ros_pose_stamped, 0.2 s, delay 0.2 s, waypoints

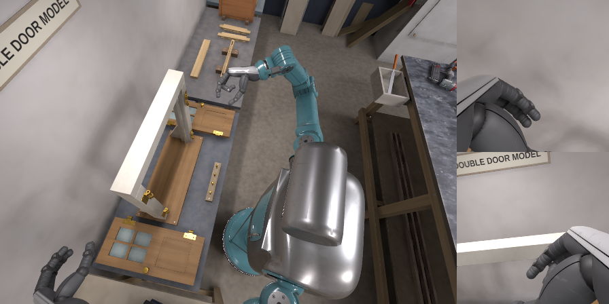R 402 -264 558, 22 75 -63, 97 -18 12, 21, tips 15 21 124, 16 69 125, 6 43 74. L 544 287 583, 36 -84 -40, -83 -49 28, 45, tips 15 -17 124, 21 -76 125, 4 -78 125. Base. Camera 269 191 1098, 9 -44 -89, -94 -34 7
right_pose: {position: {x: 0.4020, y: -0.2642, z: 0.5584}, orientation: {x: -0.677, y: -0.596, z: -0.366, w: 0.230}}
right_gripper: {position: 0.0205}
right_thumb: {thumb_x: 0.0155, thumb_y: 0.0207, thumb_z: 0.1242}
right_index: {index_x: 0.0159, index_y: 0.0694, index_z: 0.1247}
right_middle: {middle_x: 0.0062, middle_y: 0.0432, middle_z: 0.0737}
left_pose: {position: {x: 0.5438, y: 0.2868, z: 0.5828}, orientation: {x: 0.762, y: -0.345, z: 0.406, w: 0.368}}
left_gripper: {position: 0.0446}
left_thumb: {thumb_x: 0.0153, thumb_y: -0.0174, thumb_z: 0.1244}
left_index: {index_x: 0.0210, index_y: -0.0762, index_z: 0.1254}
left_middle: {middle_x: 0.0042, middle_y: -0.0778, middle_z: 0.1252}
base: {forward: 0.0000, left: 0.0000, turn_left: 0.000}

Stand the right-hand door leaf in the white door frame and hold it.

right_pose: {position: {x: 0.4065, y: -0.1882, z: 0.4884}, orientation: {x: -0.613, y: -0.689, z: -0.318, w: 0.220}}
right_gripper: {position: 0.0195}
right_thumb: {thumb_x: 0.0148, thumb_y: 0.0227, thumb_z: 0.1247}
right_index: {index_x: 0.0152, index_y: 0.0715, index_z: 0.1260}
right_middle: {middle_x: 0.0063, middle_y: 0.0433, middle_z: 0.0741}
left_pose: {position: {x: 0.5499, y: 0.2996, z: 0.5128}, orientation: {x: 0.779, y: -0.311, z: 0.390, w: 0.379}}
left_gripper: {position: 0.0465}
left_thumb: {thumb_x: 0.0153, thumb_y: -0.0164, thumb_z: 0.1244}
left_index: {index_x: 0.0210, index_y: -0.0773, index_z: 0.1256}
left_middle: {middle_x: 0.0042, middle_y: -0.0780, middle_z: 0.1254}
base: {forward: -0.0005, left: -0.0004, turn_left: 0.000}
